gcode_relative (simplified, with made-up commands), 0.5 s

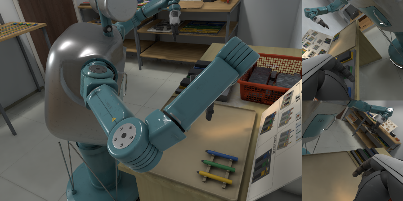R 461 -323 926, -10 2 -99, 1 100 2, 56, tips 15 -2 124, 16 95 125, 6 43 75. L 467 387 914, 1 0 -100, 3 100 0, 29, tips 15 -16 124, 15 -77 126, 6 -43 74. Base. Camera 309 -879 1317, -1 84 -54, 99 -5 -9

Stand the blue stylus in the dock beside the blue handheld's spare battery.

T1 G91 G1 X26.0 Y-25.5 Z-56.3 A0.9 B12.5 C-15.6 S23.0
T1 M100 (thumb) 0.1 19.0 0.0
T1 M100 (index) 0.1 -21.9 -0.1
T2 G91 G1 X0.0 Y0.0 Z0.0 A0.0 B0.0 C0.0 S29.5
